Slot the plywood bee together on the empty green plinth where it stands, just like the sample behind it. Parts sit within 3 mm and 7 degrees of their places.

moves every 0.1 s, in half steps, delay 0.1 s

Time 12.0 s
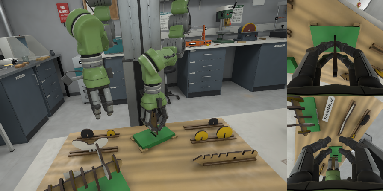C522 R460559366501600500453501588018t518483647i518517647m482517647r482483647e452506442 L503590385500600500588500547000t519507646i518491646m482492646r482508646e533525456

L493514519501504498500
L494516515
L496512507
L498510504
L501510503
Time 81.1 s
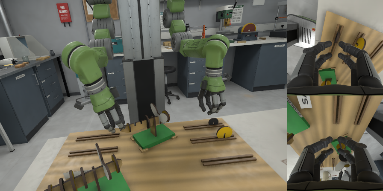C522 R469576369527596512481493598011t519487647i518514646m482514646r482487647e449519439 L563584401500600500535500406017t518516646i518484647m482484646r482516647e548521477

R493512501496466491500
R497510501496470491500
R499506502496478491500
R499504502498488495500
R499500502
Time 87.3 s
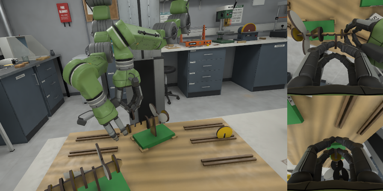C522 R470587371530594515459499591000t519494646i518507646m482510648r482492648e449523439 L480567384500600502409500459000t518509646i518494646m482495645r482504645e523507448

hold
hold
hold
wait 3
L504498502
hold
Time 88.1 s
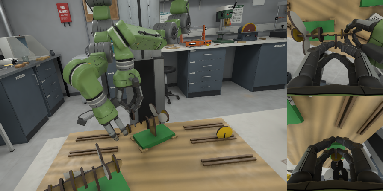C522 R470587371530594515459499591000t519494646i518507646m482510648r482492648e449523439 L480567384499600502409500459000t518509646i518494646m482495645r482504645e523508448

hold
hold
L505508494501496498500
L510518485501492498500
L508520488500492500500
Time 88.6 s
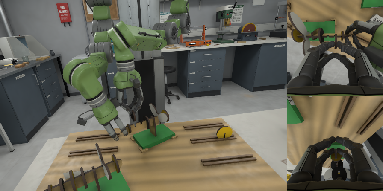C522 R470587371530594515459499591000t519494646i518507646m482510648r482492648e449523439 L482569383500600502410501456000t518509646i518494646m482495645r482504645e522508447

L505518496
L502516501500500500500
L501518503
L500520504
L503522504
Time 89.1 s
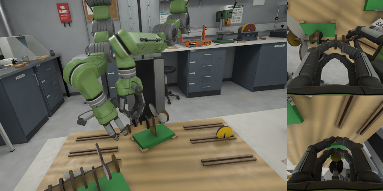C522 R470587371530594515459499591000t519494646i518507646m482510648r482492648e449523439 L482574382500600503411501455000t518509646i518493646m482495645r482504645e522509446

L503522504
L503520504
L501512503
hold
hold
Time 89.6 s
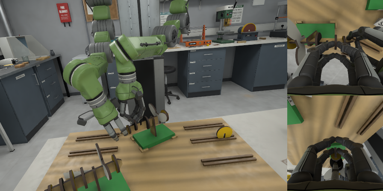C522 R470587371530594515459499591000t519494646i518507646m482510648r482492648e449523439 L482577382500600502411501455000t518509646i518493646m482495645r482504645e522511446

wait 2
L502502501t500487493i500520490m500518490r500482490
L501500498t501500500i500501500m500501500r500499500
L501500498t500501500i500499500m500499500r500501500
Lt500501500i500499500m500499500r500501500
Lt500502499i500499499m500499499r500501499
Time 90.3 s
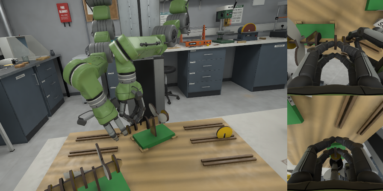C522 R470587371530594515459499591000t519494646i518507646m482510648r482492648e449523439 L482577381500600503411501455003t519510646i518491647m482493646r482506646e522510445

L501496503
L501480503t500501500
L501468503t500499501
L502476501t500498500
L502490501501500498500t500499500i500498500m500498500r500503500
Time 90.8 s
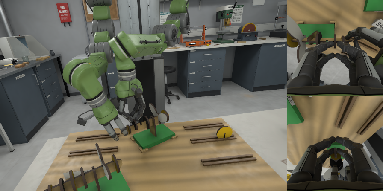C522 R470587371530594515459499591000t519494646i518507646m482510648r482492648e449523439 L482574381500600503411501455006t519512646i518490646m482492645r482507645e522509446

Lm500497501r500504501
Lt500501501m500496501r500504501
L501500503t500502501r500503501
Lm500498501
hold
hold
